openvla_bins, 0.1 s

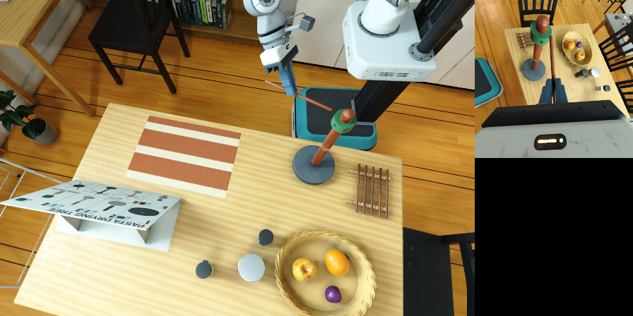R 142 -179 693, 39 78 49, -47 63 -62, 7. Base. Camera 1719, -2 -38 -93

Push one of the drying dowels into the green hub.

130 129 138 128 128 128 0 128 128 128
